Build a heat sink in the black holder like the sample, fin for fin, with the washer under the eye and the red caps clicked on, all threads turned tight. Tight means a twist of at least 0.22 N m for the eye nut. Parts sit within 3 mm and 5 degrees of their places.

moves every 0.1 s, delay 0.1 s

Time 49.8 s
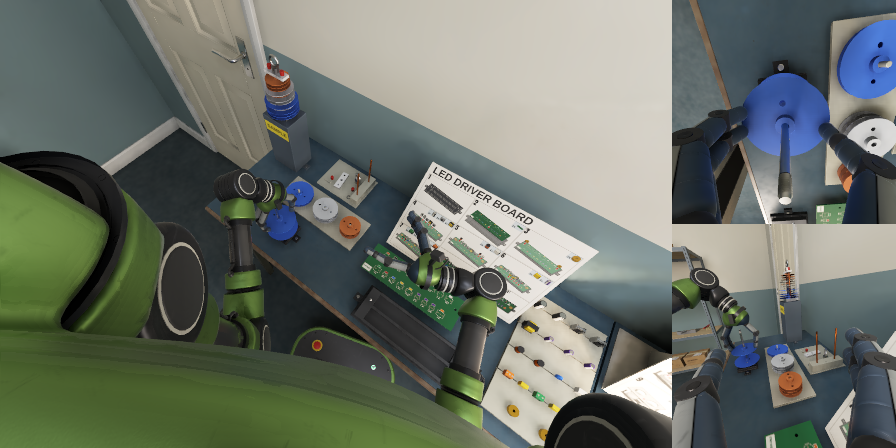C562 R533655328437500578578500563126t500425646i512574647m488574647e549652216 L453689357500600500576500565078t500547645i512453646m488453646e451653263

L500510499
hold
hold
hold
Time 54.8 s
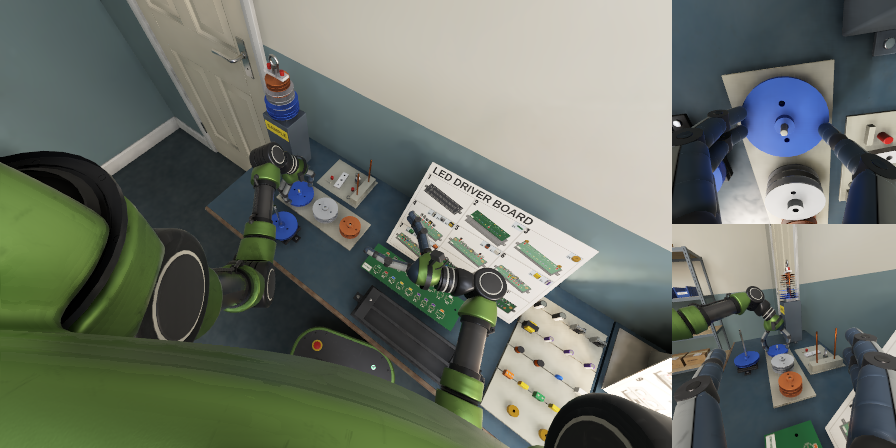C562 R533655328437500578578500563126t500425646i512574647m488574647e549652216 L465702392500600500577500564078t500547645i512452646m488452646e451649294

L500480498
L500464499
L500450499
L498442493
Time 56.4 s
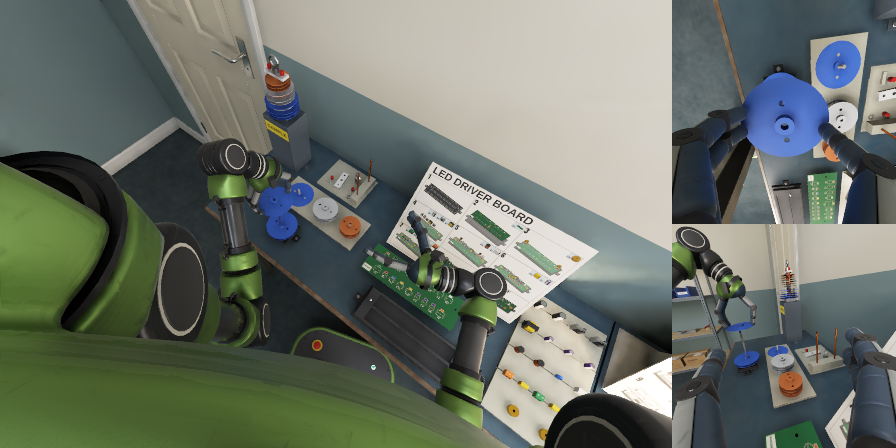C562 R533655328437500578578500563126t500425646i512574647m488574647e549652216 L454664359499600501577500564078t500547645i512452646m488452646e450653275

hold
hold
L499499499
hold
L499500499
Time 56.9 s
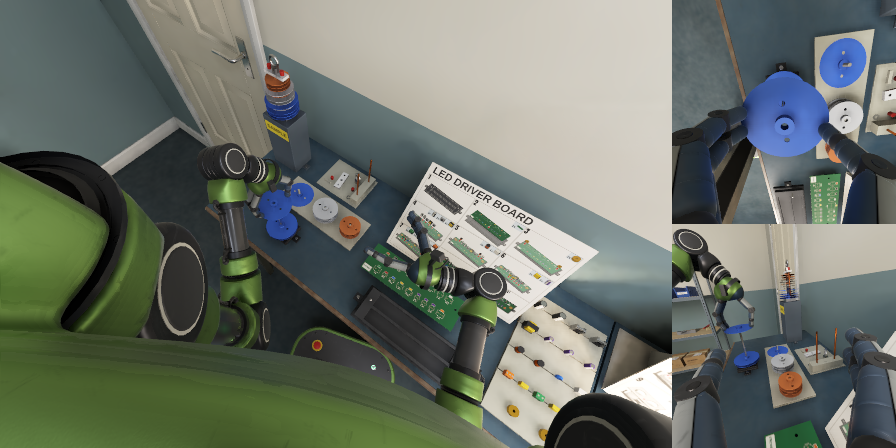C562 R533655328437500578578500563126t500425646i512574647m488574647e549652216 L453666358499600501577500564078t500547645i512452646m488452646e450653272

L500502499
L500505499
L500507498
L500513498
L500520498
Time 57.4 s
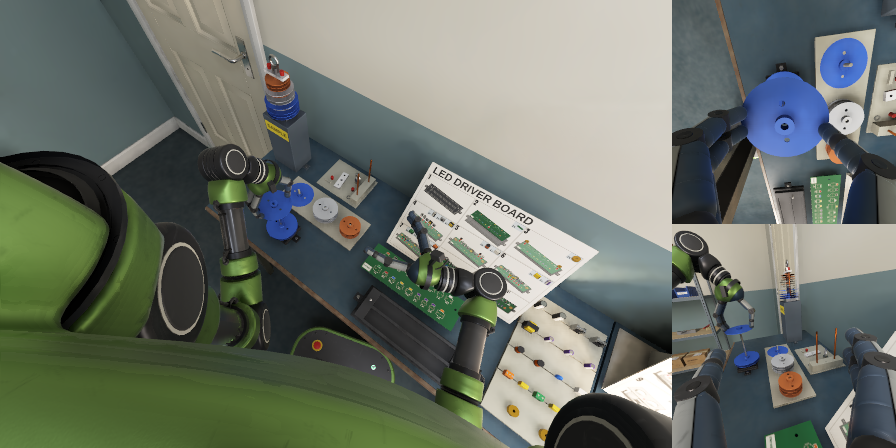C562 R533655328437500578578500563126t500425646i512574647m488574647e549652216 L453667358499600501577500564078t500547645i512452646m488452646e450653271

L500521499
L500515499
hold
hold
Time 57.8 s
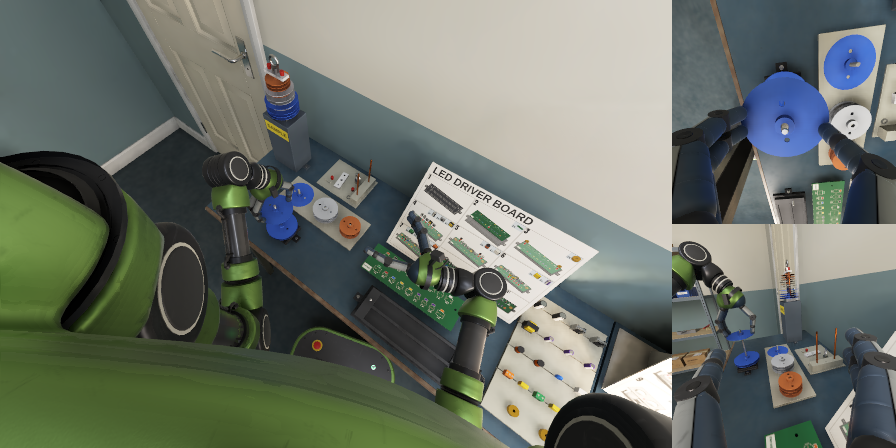C562 R533655328437500578578500563126t500425646i512574647m488574647e549652216 L453673358499600500577501564078t500547645i512452646m488452646e451653269

hold
hold
L500513499
L500528499
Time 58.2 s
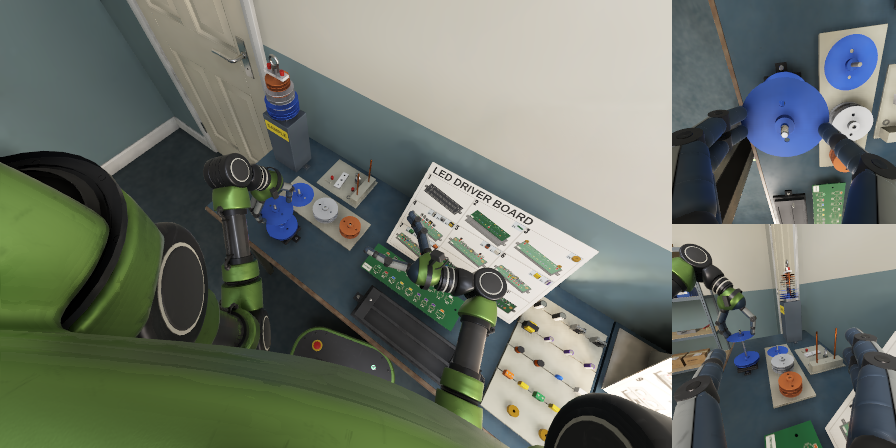C562 R533655328437500578578500563126t500425646i512574647m488574647e549652216 L453673357499600501577500564078t500547645i512452646m488452646e451653268

L500543499
L499549499
L499544499
L500534498
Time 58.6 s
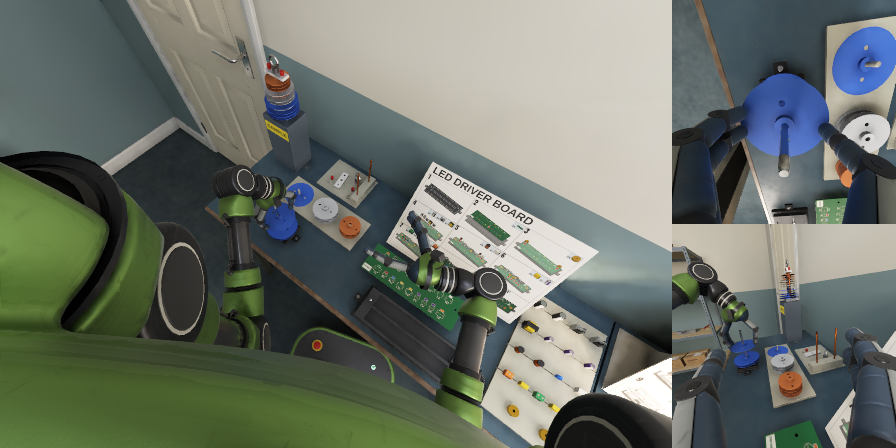C562 R533655328437500578578500563126t500425646i512574647m488574647e549652216 L453686358499600500577501564078t500547645i512452646m488452646e451653264

L500520499
hold
hold
hold
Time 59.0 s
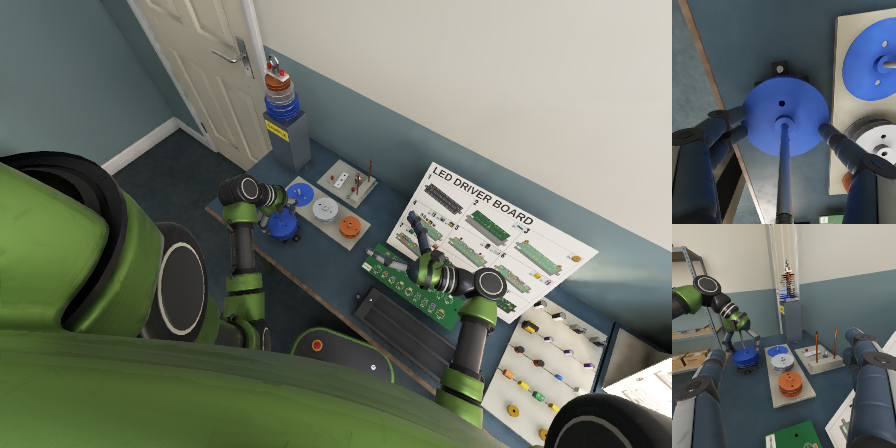C562 R533655328437500578578500563126t500425646i512574647m488574647e549652216 L453692358499600501577500564078t500547645i512452646m488452646e451653262

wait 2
Lt500495500i500504500m500505500
Lt500502501i500498501m500498501
Lt500507500i500494500m500494500
Lt500508500i500494500m500493500
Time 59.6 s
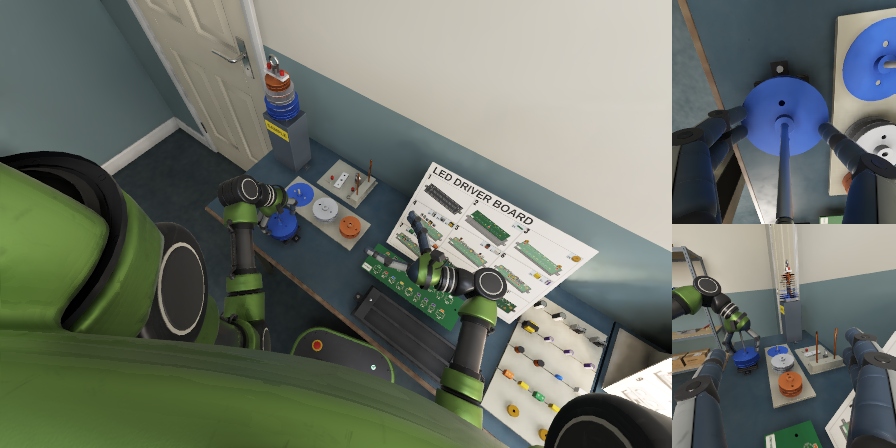C562 R533655328437500578578500563126t500425646i512574647m488574647e549652216 L453693358499600501577500564079t500548646i512451647m488452647e451653262

Lm500495500
Lm500498500
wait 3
L501498498
L508490493
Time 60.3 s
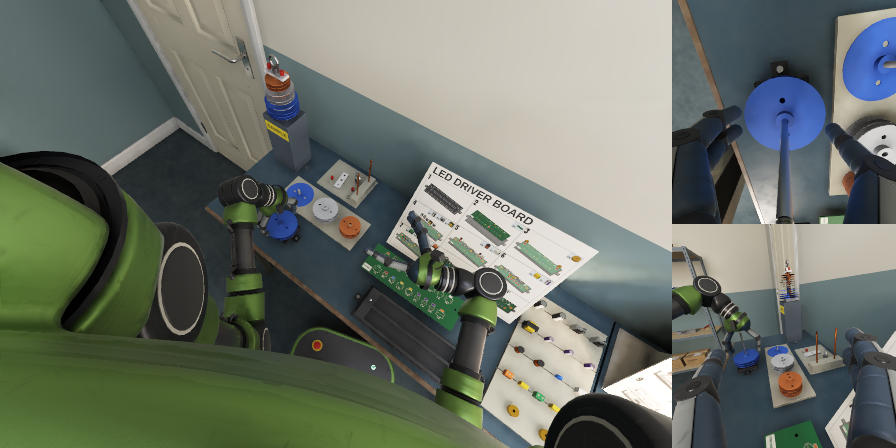C562 R533655328437500578578500563126t500425646i512574647m488574647e549652216 L453693358499600501577500564092t500555645i512446647m488446647e451653262

L518482489
L535479490
L550482497
L559491513500500499500
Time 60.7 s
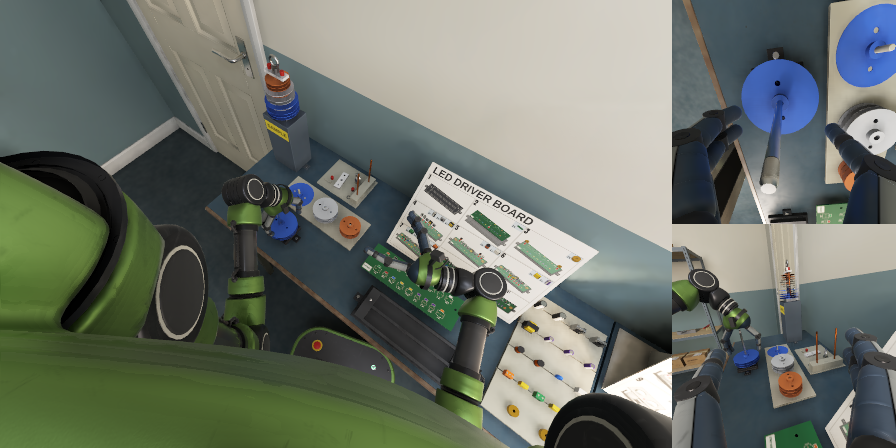C562 R533655328437500578578500563126t500425646i512574647m488574647e549652216 L460688355499600501577501564092t500555645i512446647m488446647e451653260

L561499529
L560506540
L557510544
L546514537500501499500
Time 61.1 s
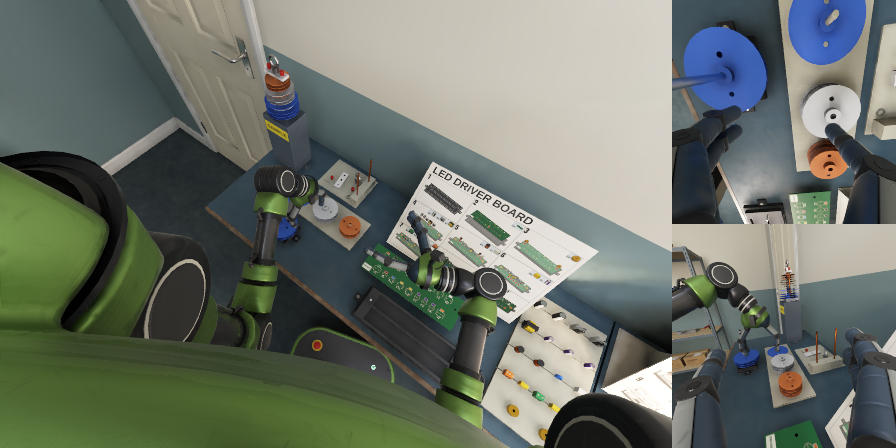C562 R533655328437500578578500563126t500425646i512574647m488574647e549652216 L478688364499600500577501564092t500555645i512446647m488446647e451653268

L533517527
L519514515
L509509506
hold
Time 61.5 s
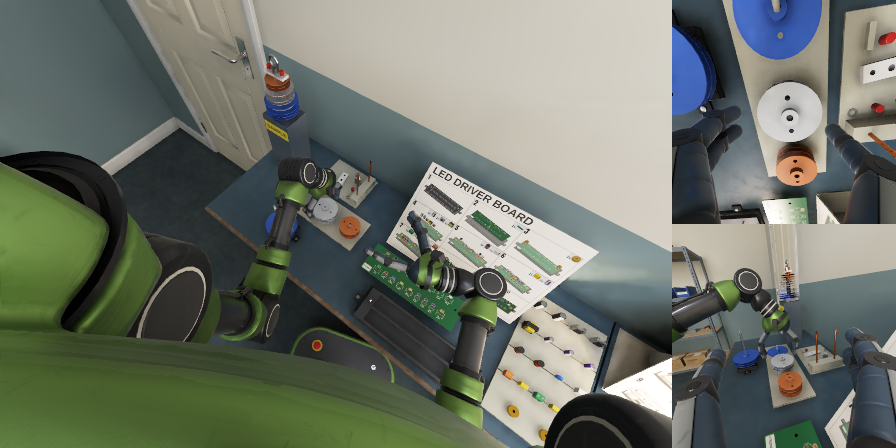C562 R533655328437500578578500563126t500425646i512574647m488574647e549652216 L488693372499600500577501564092t500555645i512446647m488446647e453653278

hold
hold
L501505500t500495500i500504500m500504500
L501510501i500505500m500505500
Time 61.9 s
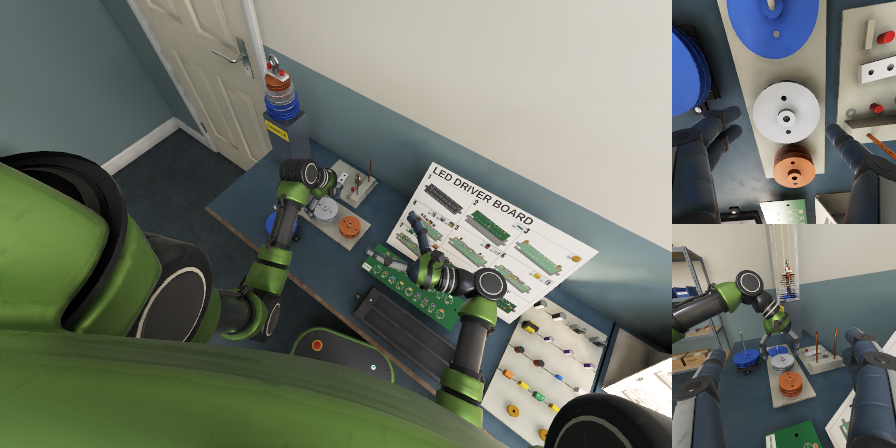C562 R533655328437500578578500563126t500425646i512574647m488574647e549652216 L488693373500600500577500564092t500555645i512446647m488446647e454653279

L501513501t500495500i500505500m500505500
L500512500t500495500i500505500m500505500
L500508500i500502500m500502500
Lt500493500i500505500m500505500
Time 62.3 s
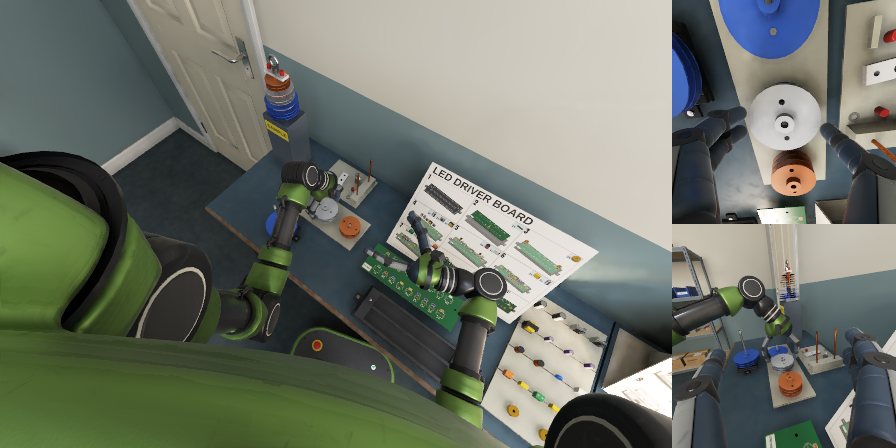C562 R533655328437500578578500563126t500425646i512574647m488574647e549652216 L489697373500600500577500564079t500548645i512452646m488452647e454653279

Lt500498500i500502500m500502500
Lt500501500i500501500
hold
hold
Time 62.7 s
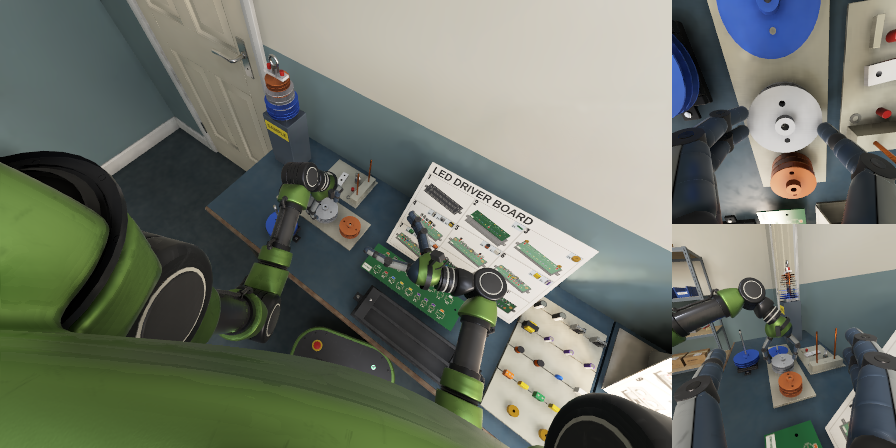C562 R533655328437500578578500563126t500425646i512574647m488574647e549652216 L489698373500600500577500564076t500547645i512454646m488454647e454653279

Lt500496500m500504500
Lt500488500m500512500
Lt500499500i500502500m500501500
Lt500498500i500504500m500502500
Lt500499500i500505500m500503500
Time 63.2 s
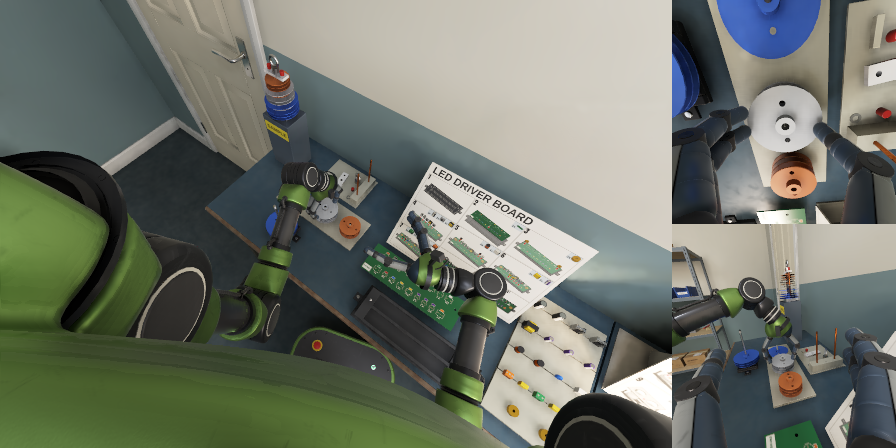C562 R533655328437500578578500563126t500425646i512574647m488574647e549652216 L489697373500600500577500564069t500541645i512454646m488456647e454653279

Lt500495500i500507500m500506500
Li500507500
Lt500495500i500507500m500506500
Lt500495500i500505500m500505500
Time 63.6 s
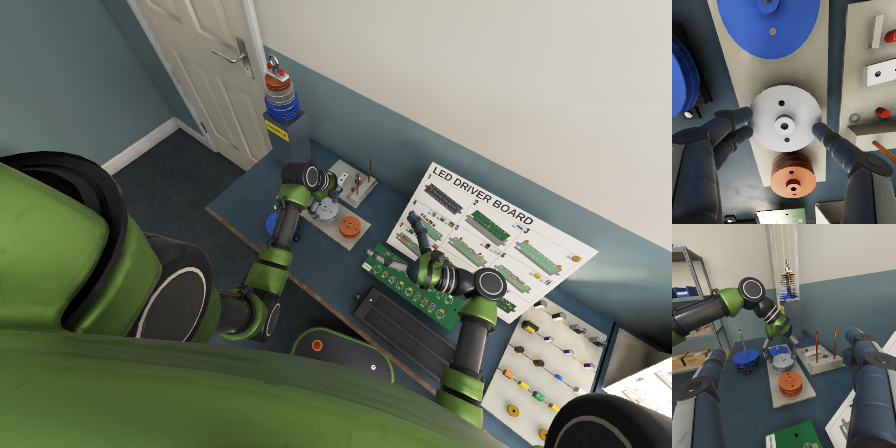C562 R533655328437500578578500563126t500425646i512574647m488574647e549652216 L489697374500600500577500564064t500540645i512459646m488459647e454653279

Li500506500m500505500
Lt500494499
L500499499t500493499i500507500m500506500
L500488499
L499474499
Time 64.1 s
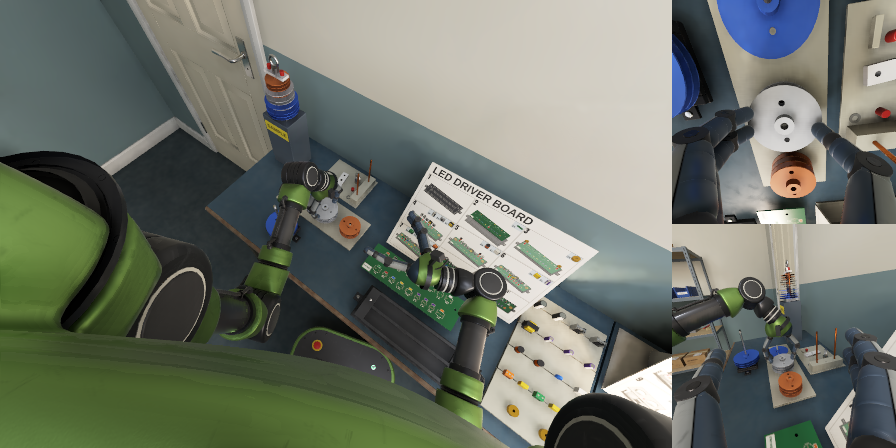C562 R533655328437500578578500563126t500425646i512574647m488574647e549652216 L489697373500600500577500564063t500539645i512459647m488459647e454653279

L497459498
L493449496
L482447491
L469449486
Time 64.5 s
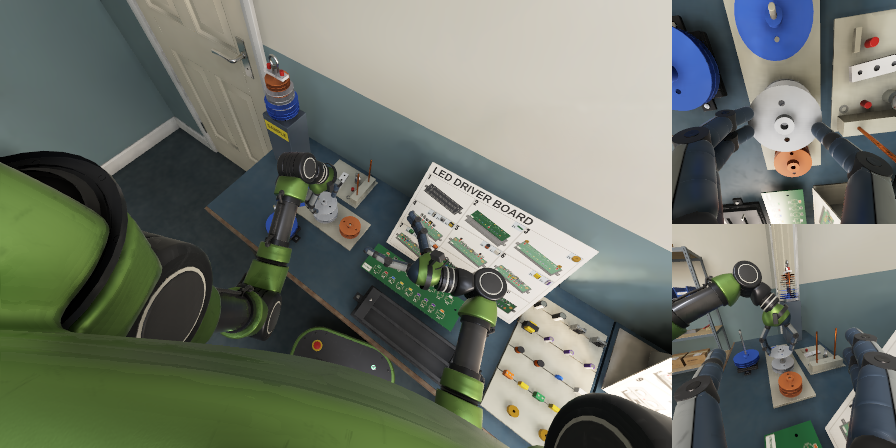C562 R533655328437500578578500563126t500425646i512574647m488574647e549652216 L488686373500600501577500563063t500539645i512459647m488459647e454652280

L458452481
L452455478
L449457476
L447461475
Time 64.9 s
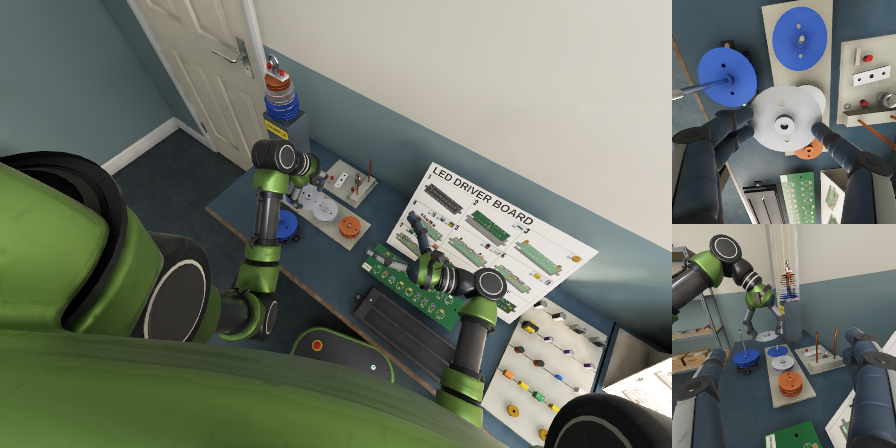C562 R533655328437500578578500563126t500425646i512574647m488574647e549652216 L476671368500600501577499564063t500539645i512459647m488459647e452653279

L445470475499500501500
L446481475
L456497479
L469509485
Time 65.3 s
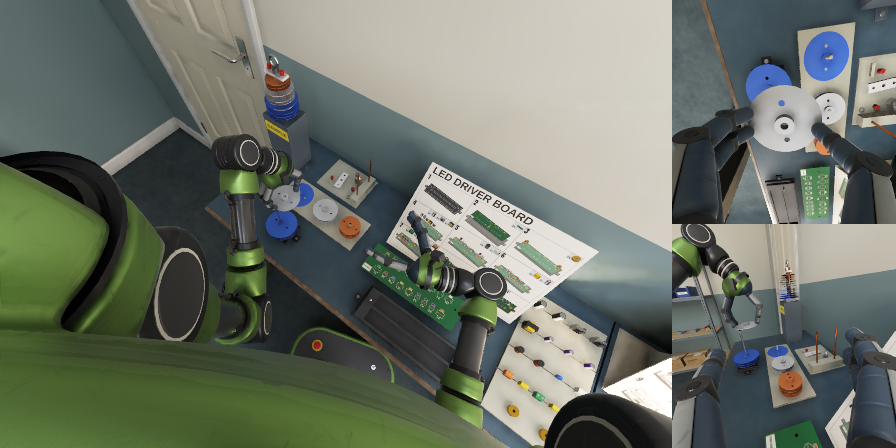C562 R533655328437500578578500563126t500425646i512574647m488574647e549652216 L460662360500600501577500564063t500539645i512459647m488459647e450653277

L483512491
hold
L497504498500500501500
L499501499
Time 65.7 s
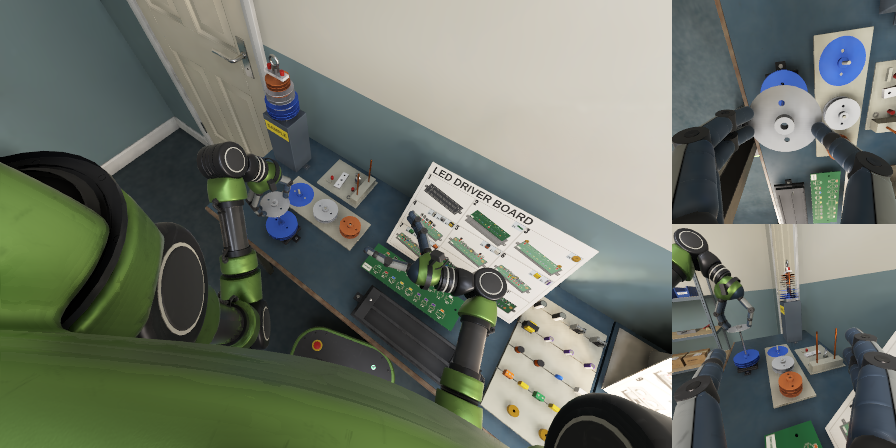C562 R533655328437500578578500563126t500425646i512574647m488574647e549652216 L454665358500600500577500563063t500539645i512459647m488459647e450653273

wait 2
L500501499
L500503499
L500506499
L500510499
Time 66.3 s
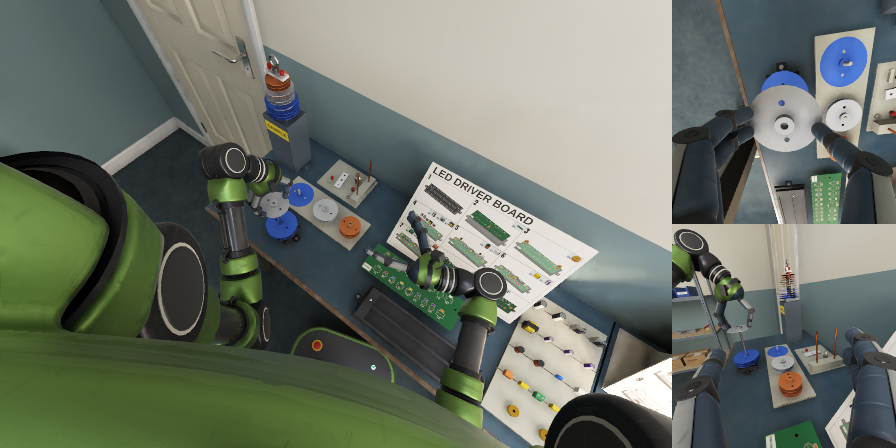C562 R533655328437500578578500563126t500425646i512574647m488574647e549652216 L454666358499600500577501564063t500539645i512459647m488459647e450653272

L500516499
L500522499
L500518499
L500512499
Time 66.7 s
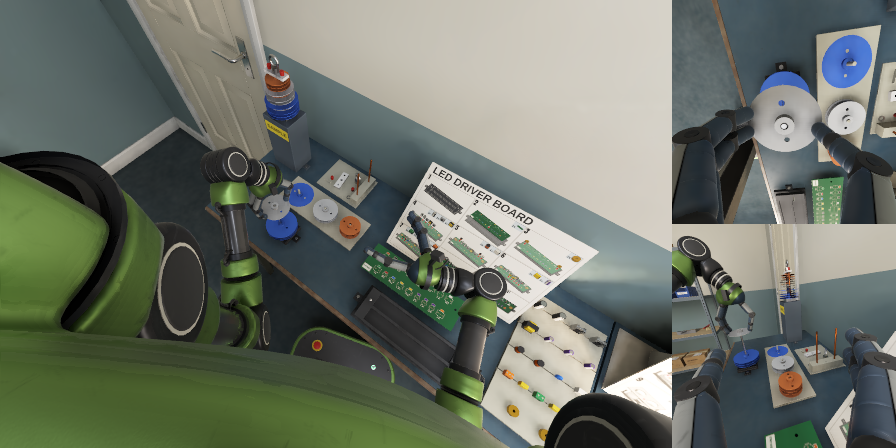C562 R533655328437500578578500563126t500425646i512574647m488574647e549652216 L454670358499600500577501564063t500539645i512459647m488459647e450653270

L500505499500500500500
L500501499
hold
hold
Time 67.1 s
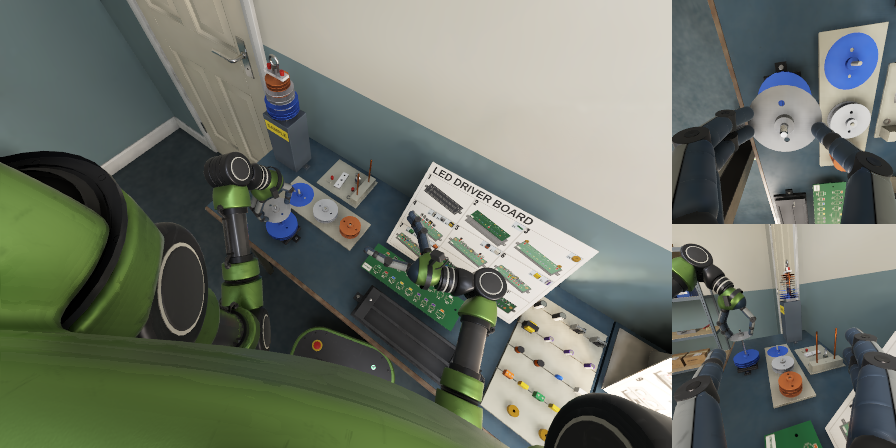C562 R533655328437500578578500563126t500425646i512574647m488574647e549652216 L454673358499600500577501564063t500539645i512459647m488459647e450653269

L500513499
L500528499
L500543499
L500549499
L500543499
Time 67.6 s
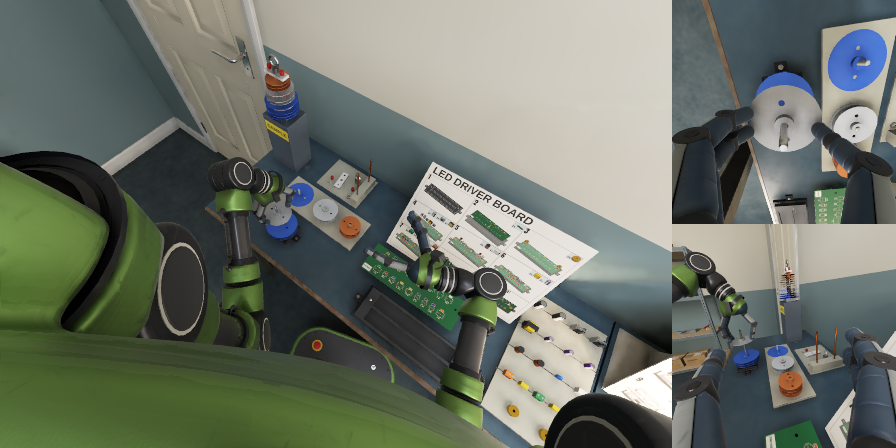C562 R533655328437500578578500563126t500425646i512574647m488574647e549652216 L454680358499600499577501564063t500539645i512459647m488459647e451653266

L500534498
L500520499
L500510499
hold
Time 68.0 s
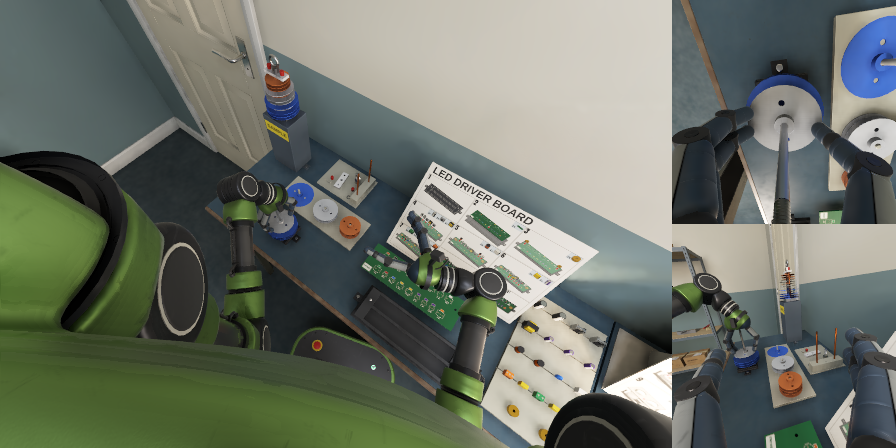C562 R533655328437500578578500563126t500425646i512574647m488574647e549652216 L454692358499600499577501564063t500539645i512459647m488459647e451653263

hold
hold
hold
Lt500495499i500505499m500505499
Lt500503501i500498500m500497500
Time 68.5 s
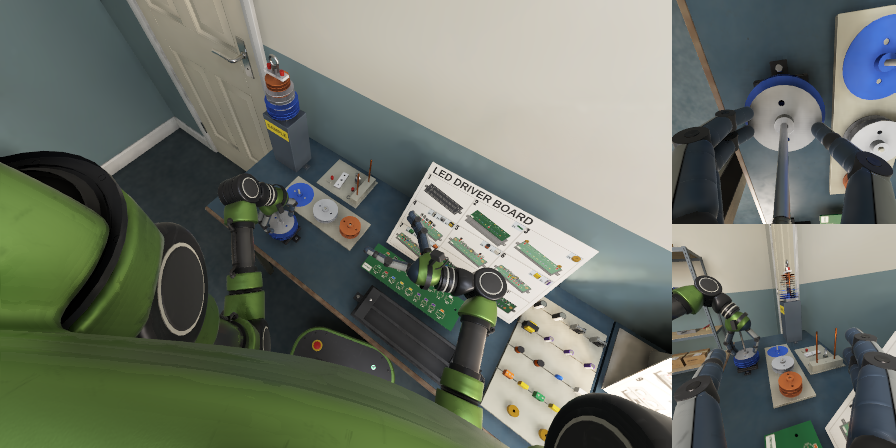C562 R533655328437500578578500563126t500425646i512574647m488574647e549652216 L454693358499600500577501564063t500539645i512459647m488459647e451653263

Lt500513501i500490500m500489500
Lt500516500i500487500m500487500
hold
hold
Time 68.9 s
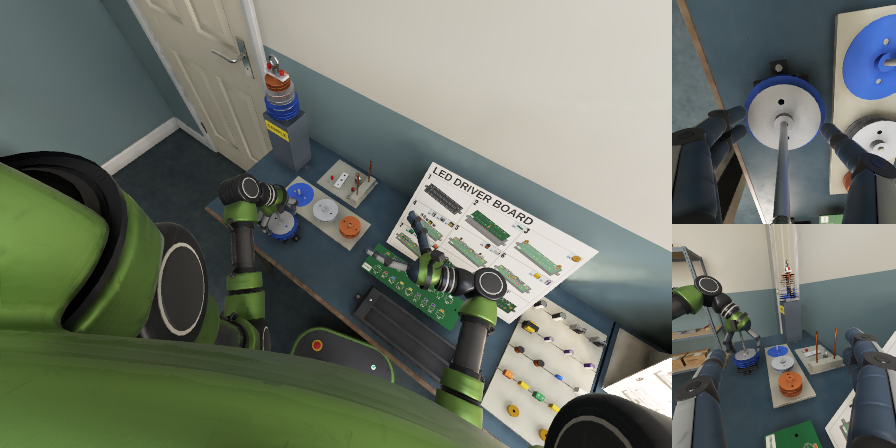C562 R533655328437500578578500563126t500425646i512574647m488574647e549652216 L454693358499600500577501564086t500552646i512449647m488449647e451653263

hold
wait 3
L498494503
L495486510
L493481525
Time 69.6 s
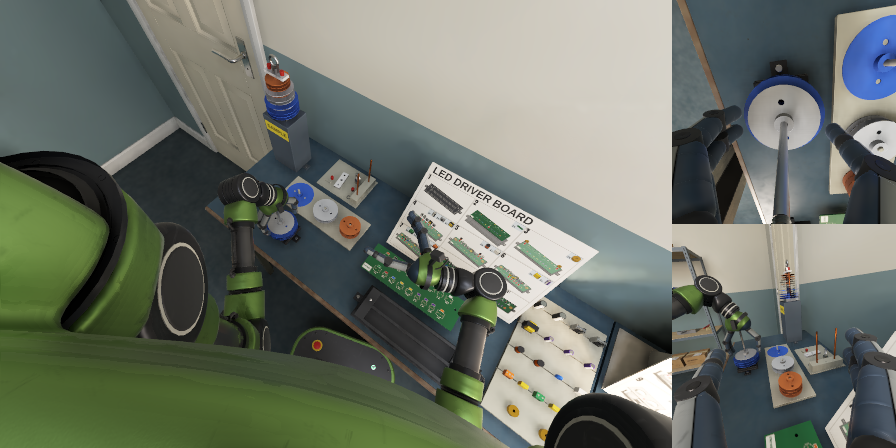C562 R533655328437500578578500563126t500425646i512574647m488574647e549652216 L453692358499600500577501564092t500555645i512446647m488447647e451653263

L494481541
L503489554
L516500559
L528509559
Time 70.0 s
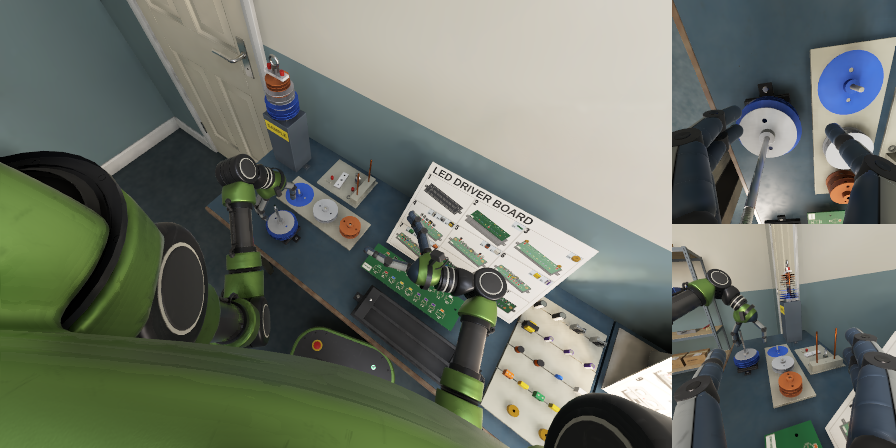C562 R533655328437500578578500563126t500425646i512574647m488574647e549652216 L452687370499600499577501564092t500555645i512446647m488447647e450653274

L535514556501500499500
L534517547
L527521535
L517519522
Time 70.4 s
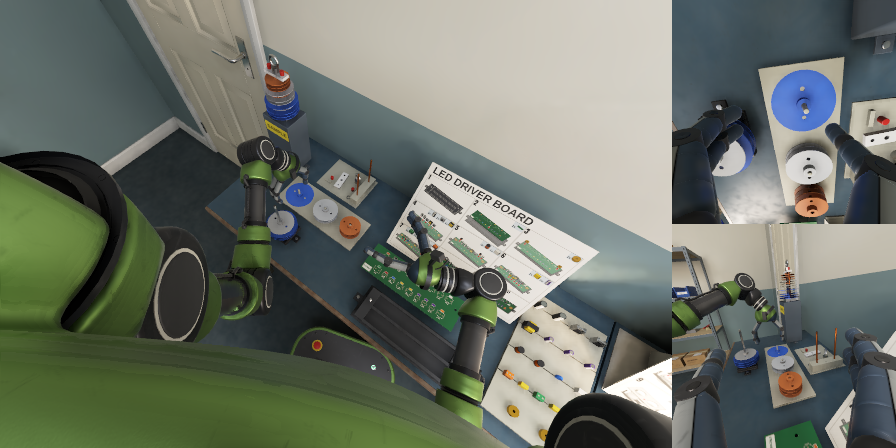C562 R533655328437500578578500563126t500425646i512574647m488574647e549652216 L462692387500600499577501564092t500555645i512446647m488447647e450651290

L509513511
hold
hold
hold
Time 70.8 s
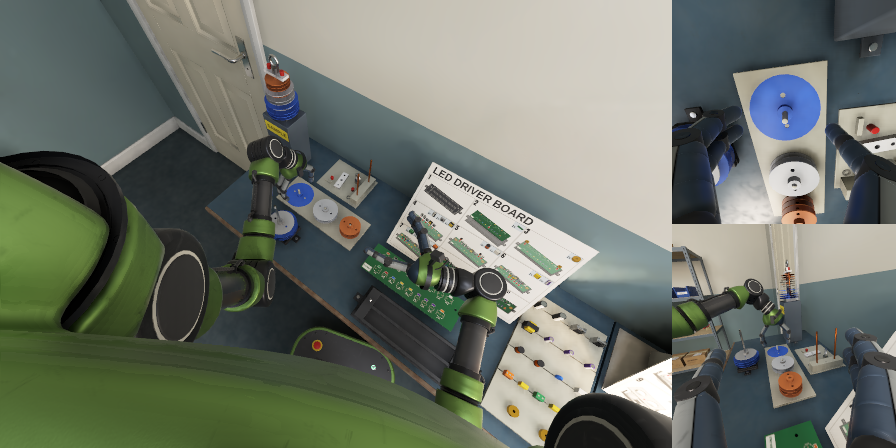C562 R533655328437500578578500563126t500425646i512574647m488574647e549652216 L465696391500600500577500564092t500555645i512446647m488447647e451649294

hold
L500511499
L500521499
L500527499
L500524499
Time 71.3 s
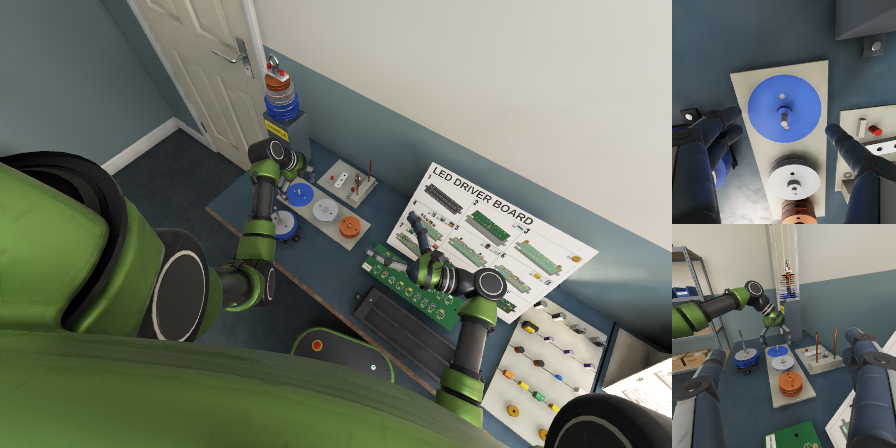C562 R533655328437500578578500563126t500425646i512574647m488574647e549652216 L465698392500600500577500564092t500555645i512446647m488447647e451649294

L500516499
hold
L500503499
hold
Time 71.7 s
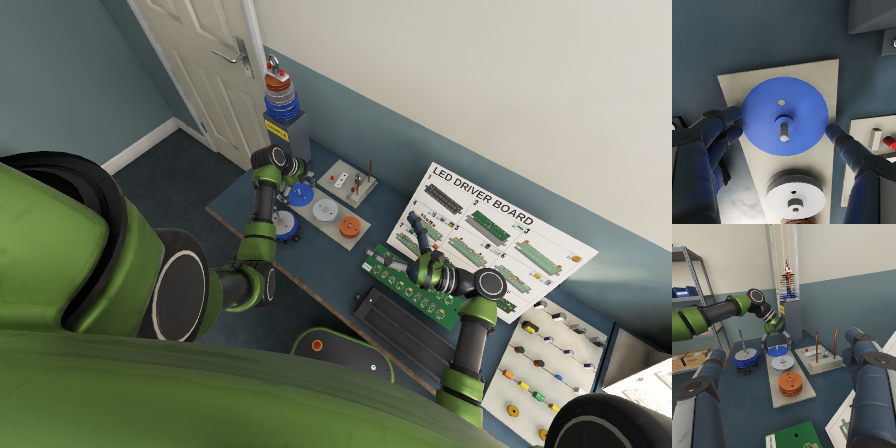C562 R533655328437500578578500563126t500425646i512574647m488574647e549652216 L465704392500600500577500564092t500555645i512446647m488446647e451649294

hold
Lt500495500i500504500m500504500
Lt500488500i500512500m500512500
Lt500496500i500503500m500503500
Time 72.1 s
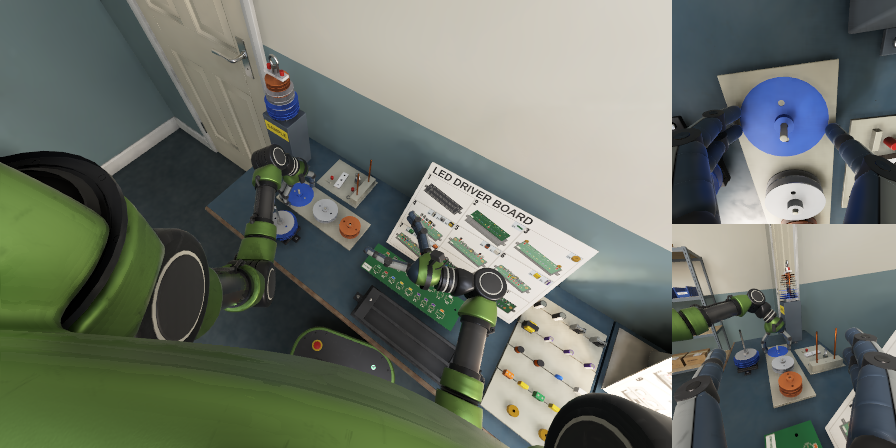C562 R533655328437500578578500563126t500425646i512574647m488574647e549652216 L465704392499600500577501564091t500554645i512446647m488446647e451649294

Lt500493500i500506500m500506500
Lt500490500i500509500m500509500
hold
Lt500491500
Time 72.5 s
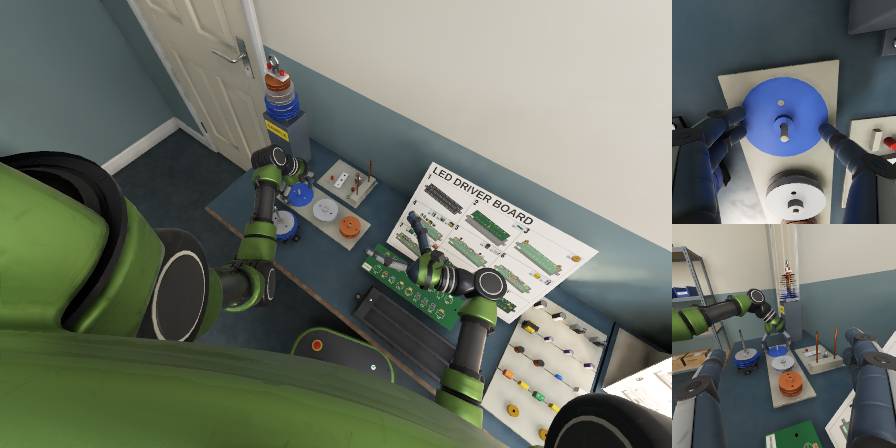C562 R533655328437500578578500563126t500425646i512574647m488574647e549652216 L465704392499600500577500564078t500546645i512451646m488451646e451649294

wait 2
L500487499
L500472499
L500454499
L499443497
L497438490
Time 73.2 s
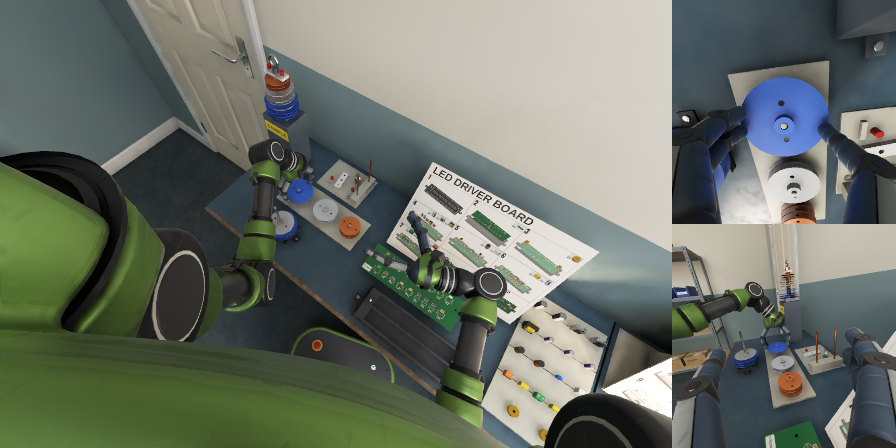C563 R533655328437500578578500563126t500425646i512574647m488574647e549652216 L465696391500600500577500564078t500547645i512452646m488452646e451649294

L494436482
L490437471
L487439461
L484444452
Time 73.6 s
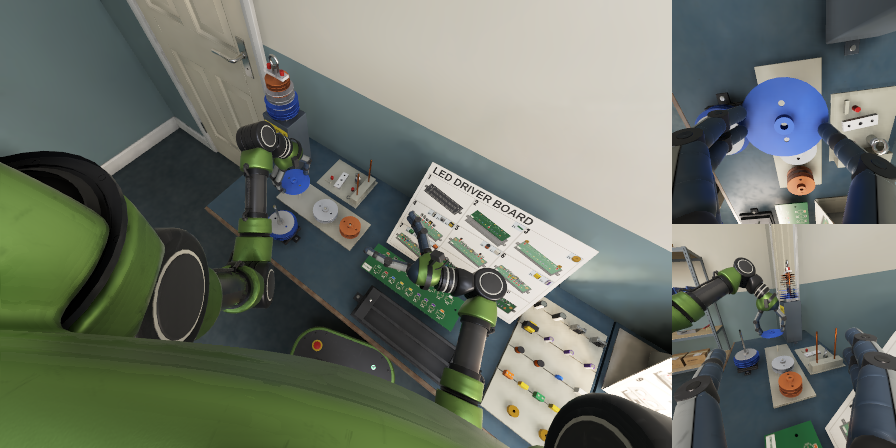C562 R533655328437500578578500563126t500425646i512574647m488574647e549652216 L463677386500600501577499564078t500547645i512452646m488452646e450650294

L481450445500499501500
L479465439
L479480437
L482498446
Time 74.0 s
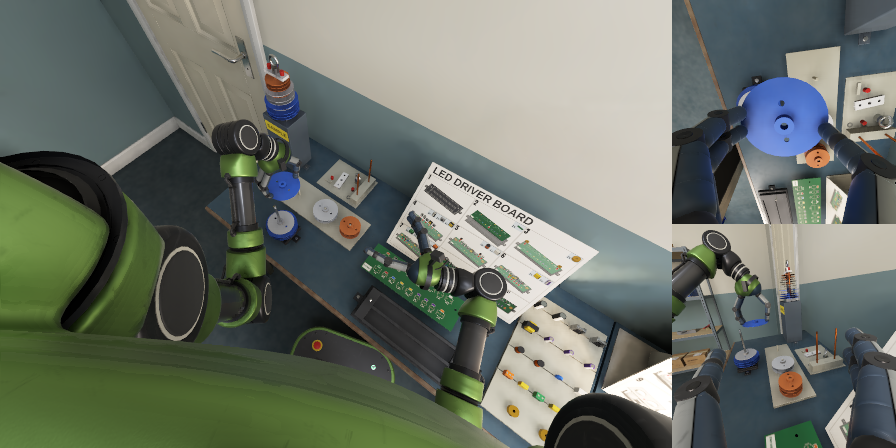C562 R533655328437500578578500563126t500425646i512574647m488574647e549652216 L458663370500600502577499564078t500547645i512452646m488452646e450651286

L487509459
L492511475
L496508487
L498504495499500500500
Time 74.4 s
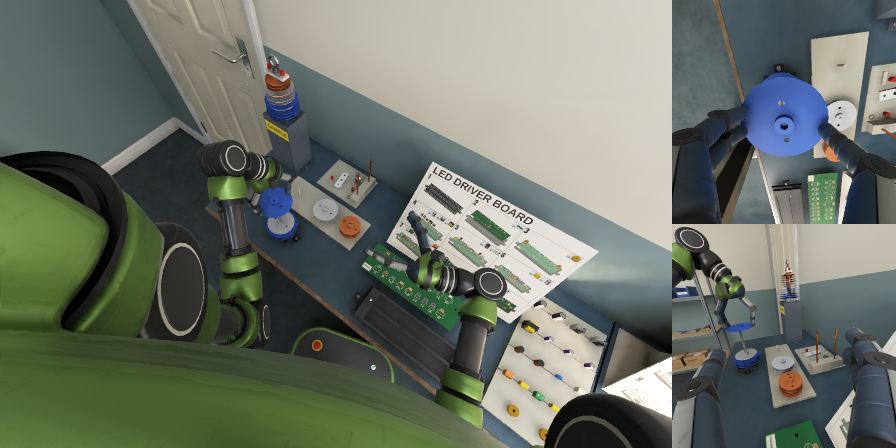C562 R533655328437500578578500563126t500425646i512574647m488574647e549652216 L454665359499600501577500564078t500547645i512452646m488452646e450653274

hold
hold
L500499498
hold
L500501498
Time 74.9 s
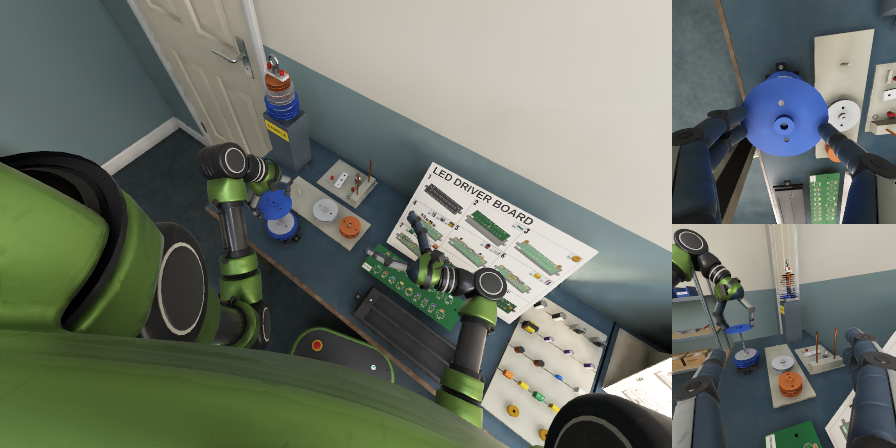C562 R533655328437500578578500563126t500425646i512574647m488574647e549652216 L454665358499600500577500564078t500547645i512452646m488452646e450653272

L500503499
L500506499
L500510499
L500516499
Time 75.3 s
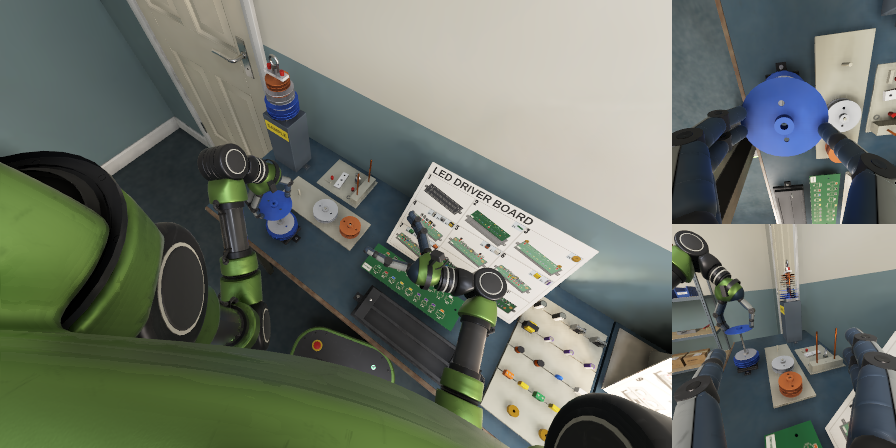C562 R533655328437500578578500563126t500425646i512574647m488574647e549652216 L454667358499600500576500564078t500547645i512452646m488452646e450653272

L500522499501500500500
L500518498
L500512498
hold
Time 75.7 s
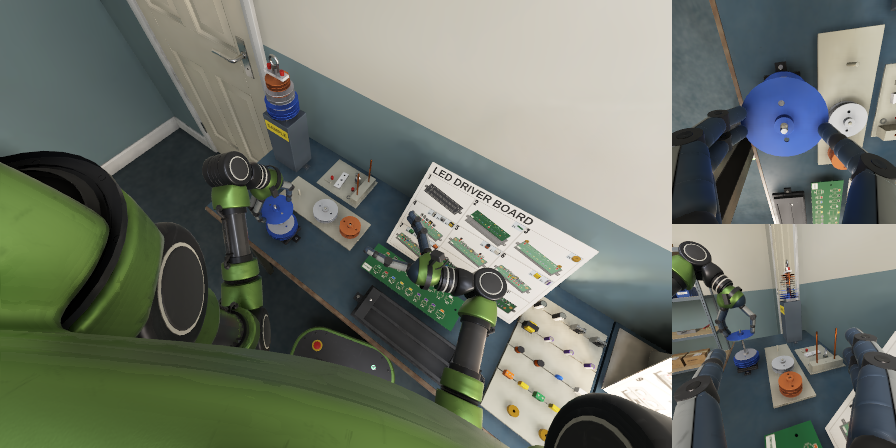C562 R533655328437500578578500563126t500425646i512574647m488574647e549652216 L454672358499600501576500564078t500547645i512452646m488452646e450653269

hold
hold
hold
L500512499
L500526499
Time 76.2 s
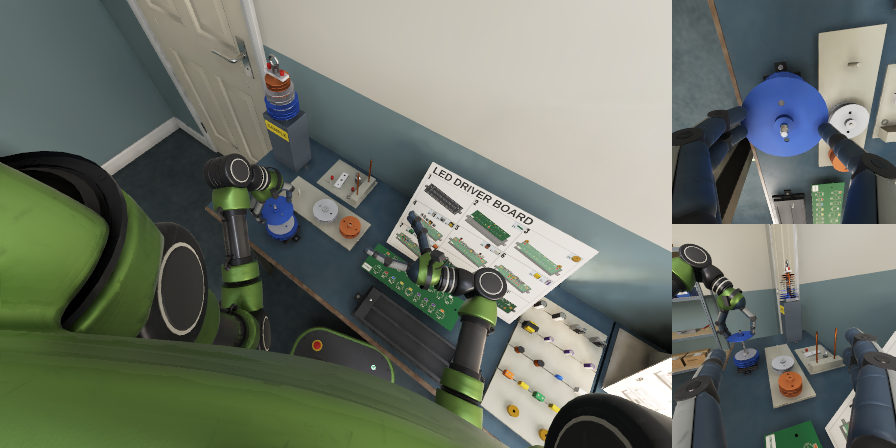C562 R533655328437500578578500563126t500425646i512574647m488574647e549652216 L454673357499600501576500564078t500547645i512452646m488452646e451653268

L500539499
L500545499
L500540499
L500531499
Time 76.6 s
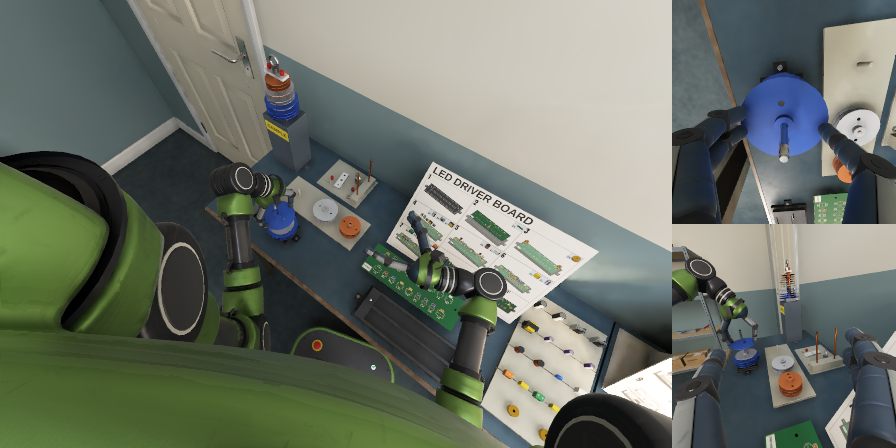C562 R533655328437500578578500563126t500425646i512574647m488574647e549652216 L454683358499600501576500564078t500547645i512452646m488452646e451653264

L500518499
hold
hold
hold
